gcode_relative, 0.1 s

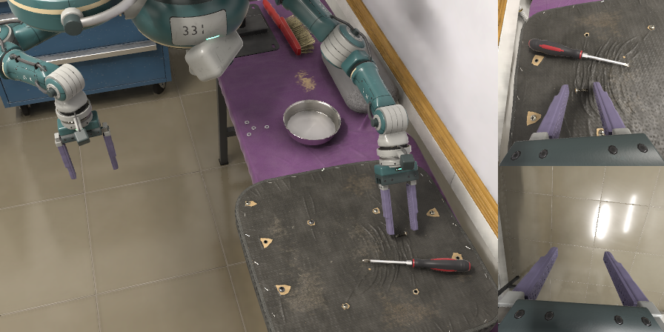R 300 -281 147, 10 5 -99, 2 -100 -5, 80. L 581 333 98, 64 -2 -77, -3 -100 -1, 42. Camera 1253 -187 1170, -64 17 -75, 25 97 1

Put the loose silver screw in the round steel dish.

T2 G91 G1 X0.0 Y0.4 Z-3.0
